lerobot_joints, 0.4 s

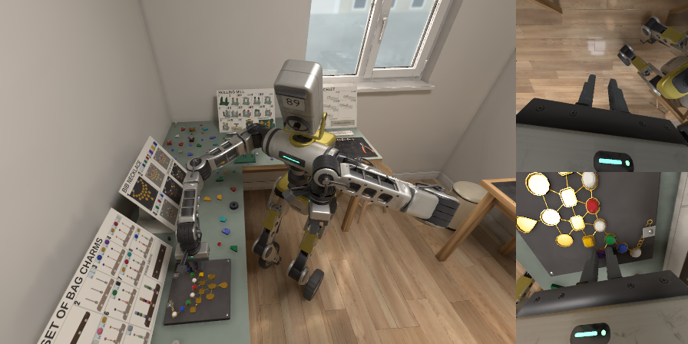R joints 79 19 -89 62 -98 82 1, 555 -119 34, 1 1 -100, 68 -74 0, 15. L joints 124 55 -90 115 120 -105 4, 340 214 317, 0 -1 -100, -87 -49 1, 24. Torso joints 381. Base. Camera 785 359 877, -61 -48 -63, -61 79 -1
{"right_j1.pos": 79.1, "right_j2.pos": 19.4, "right_j3.pos": -88.8, "right_j4.pos": 62.4, "right_j5.pos": -98.1, "right_j6.pos": 82.5, "right_j7.pos": 0.8, "right_grip.pos": 13, "left_j1.pos": 123.7, "left_j2.pos": 55.1, "left_j3.pos": -90.4, "left_j4.pos": 115.2, "left_j5.pos": 120.1, "left_j6.pos": -105.4, "left_j7.pos": 3.6, "left_grip.pos": 22, "t1.pos": 380.8, "forward.pos": 0.0, "left.pos": 0.0, "turn_left.pos": 0.0}

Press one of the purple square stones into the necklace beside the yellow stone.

{"right_j1.pos": 79.6, "right_j2.pos": 19.5, "right_j3.pos": -88.6, "right_j4.pos": 62.7, "right_j5.pos": -97.6, "right_j6.pos": 83.5, "right_j7.pos": 0.9, "right_grip.pos": 27, "left_j1.pos": 123.6, "left_j2.pos": 55.2, "left_j3.pos": -90.5, "left_j4.pos": 115.3, "left_j5.pos": 120.1, "left_j6.pos": -105.4, "left_j7.pos": 3.6, "left_grip.pos": 22, "t1.pos": 381.1, "forward.pos": 0.0, "left.pos": -0.1, "turn_left.pos": 0.0}
